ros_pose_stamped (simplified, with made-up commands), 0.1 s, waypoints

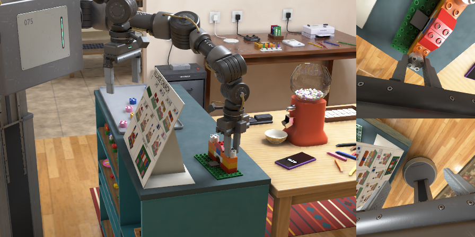R 453 -39 363, 0 0 -100, 0 -100 0, 110. L 655 277 83, 0 0 -100, 30 95 0, 30. Base. Camera 1294 -1184 803, -47 81 -36, 86 51 2
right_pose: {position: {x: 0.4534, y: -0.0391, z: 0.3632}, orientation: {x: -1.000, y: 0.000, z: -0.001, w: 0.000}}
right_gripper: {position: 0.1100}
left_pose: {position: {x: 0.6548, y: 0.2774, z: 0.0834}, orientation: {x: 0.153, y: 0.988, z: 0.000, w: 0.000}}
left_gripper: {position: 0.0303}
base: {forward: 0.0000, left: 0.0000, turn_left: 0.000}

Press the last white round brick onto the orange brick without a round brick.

right_pose: {position: {x: 0.4556, y: -0.0380, z: 0.3627}, orientation: {x: -1.000, y: 0.000, z: 0.000, w: 0.000}}
left_pose: {position: {x: 0.6541, y: 0.2777, z: 0.0832}, orientation: {x: 0.154, y: 0.988, z: -0.001, w: -0.002}}
left_gripper: {position: 0.0443}
base: {forward: 0.0001, left: 0.0001, turn_left: 0.000}
